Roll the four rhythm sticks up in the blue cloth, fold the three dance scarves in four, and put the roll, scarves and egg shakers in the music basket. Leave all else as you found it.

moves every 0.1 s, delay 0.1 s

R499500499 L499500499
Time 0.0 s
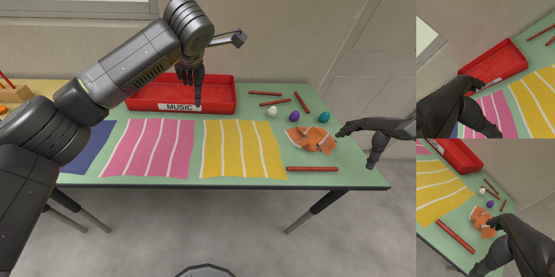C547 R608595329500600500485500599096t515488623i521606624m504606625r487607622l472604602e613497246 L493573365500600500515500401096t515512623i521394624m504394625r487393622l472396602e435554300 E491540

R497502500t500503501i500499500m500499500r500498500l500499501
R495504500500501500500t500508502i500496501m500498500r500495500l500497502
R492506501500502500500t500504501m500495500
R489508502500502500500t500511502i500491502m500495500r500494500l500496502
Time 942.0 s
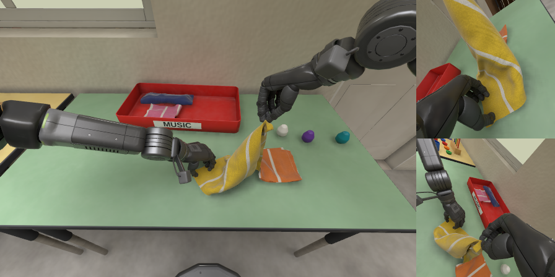C547 R536568328493600494436500577000t513545622i522556626m504552625r487549622l473551609e622536274 L497628330503600502415504447035t514479624i521428625m504429625r487428622l473426609e406546299 E500540

L499505499t501499500
hold
L499504499t501498500
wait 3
Lt502498500
hold
hold
Lt501498500i500501500m500501500r500504500l500504500
L499504499500500499500t501494499i500503499m500502499r500507500l500506500
Lr500506500
L499504499501500499500m500501500
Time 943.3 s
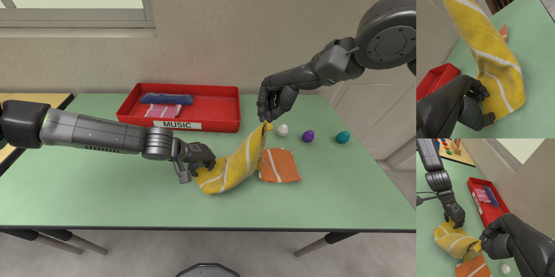C547 R536568328493600494436500577000t513545622i522556626m504552625r487549622l473551609e622536274 L496628330503600502415504447033t514478624i521429625m504430625r487431622l473429609e406546299 E500540

L500504500501500499500i500501500
Ll500501500
L500504500500500498500i500501500m500501500r500501500
Lt500497500i500501500l500501500
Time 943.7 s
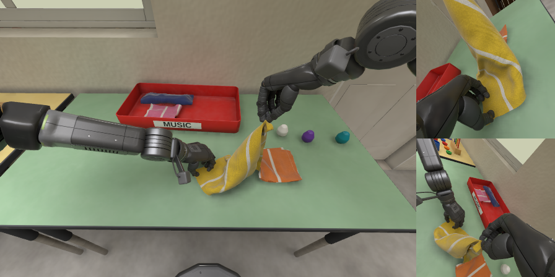C547 R536568328493600494436500577000t513545622i522556626m504552625r487549622l473551609e622536274 L496628330504600503415505447028t515474623i521432625m504431625r487434622l473432609e406546299 E500540

L499504499501500499500l500501500
Li500501500m500501500r500501500
Li500501500l500501500
L500505499500500499500t500498500m500501500r500501500l500501500
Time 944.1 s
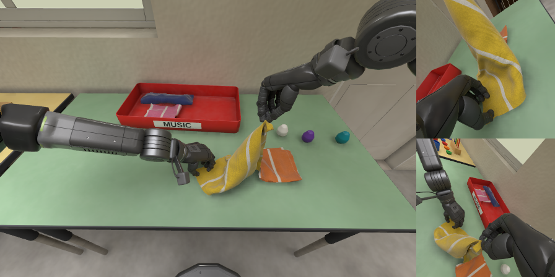C547 R536568328493600494436500577000t513545622i522556626m504552625r487549622l473551609e622536274 L496628330505600503415506447026t515473623i521433625m504432625r487436622l473433609e405547298 E500540

Li500501500
Lt501497500i500501500m500501500r500501500l500501500
hold
Lt501495500i500502500m500501500l500501500
L499504500t501491498i500504499m500503499r500501500l500501500
L499504500501500499500t501490498i500505499
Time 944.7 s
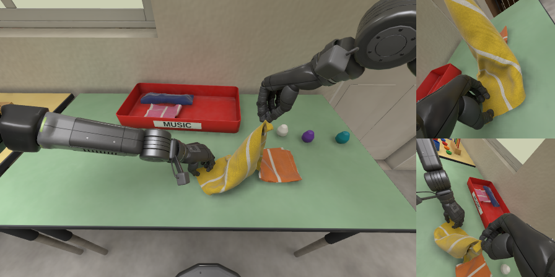C547 R536568328493600494436500577000t513545622i522556626m504552625r487549622l473551609e622536274 L496628330506600503415507447023t515472623i521434625m504433625r487437622l473435609e405547298 E500540

L500503500t501491498i500505499m500503499r500502500l500502500
L500502499501500498500m500502500l500502500
Li500502500m500502500r500502500l500502500
L499502499t500498500i500502500m500503500r500502500l500502500
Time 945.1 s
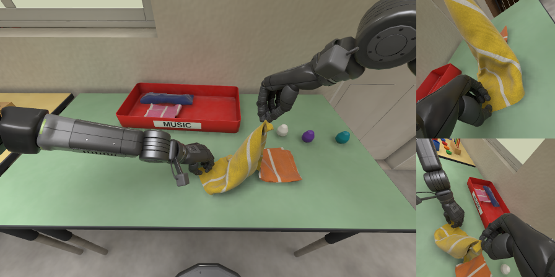C547 R536568328493600494436500577000t513545622i522556626m504552625r487549622l473551609e622536274 L496628330507600504416508447008t516462621i521440624m504436624r487438622l473436609e404549298 E500540

L500503499501500499500t500498500r500502500l500502500
Lt500498500i500502500m500502500r500502500l500502500
L500503500501500499500t500498500i500502500m500502500r500502500l500502500
Lt500498500i500502500m500502500r500502500l500502500
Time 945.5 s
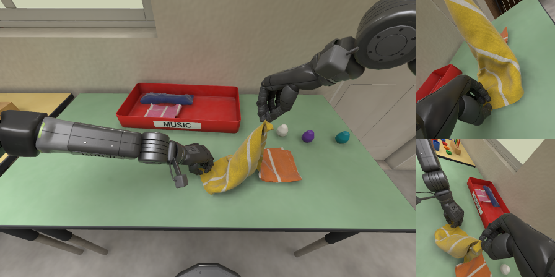C547 R536568328493600494436500577000t513545622i522556626m504552625r487549622l473551609e622536274 L496629330508600505416510447004t516459621i521442624m504439624r487441622l473439609e403550297 E500540

Lt500498500i500502500m500502500r500502500l500502500
Lt500498500i500502500m500502500r500502500l500502500
Lt500498500i500502500m500502500r500502500l500502500
L499503499i500502500m500502500r500502500l500502500
Lt500498499i500502499m500502500r500502500l500502500
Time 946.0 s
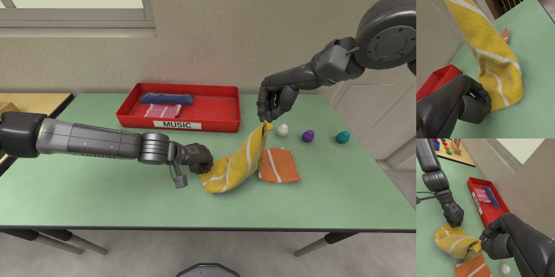C547 R536568328493600494436500577000t513545622i522556626m504552625r487549622l473551609e622536274 L497629330509599506416511447000t516457621i521445624m504442624r487444622l473442609e402551297 E500540

Lt500497499i500503499m500503500r500502500l500502500
Lt501496499i500503499
hold
Li500503499r500501500l500501500
Lt501496499m500501500
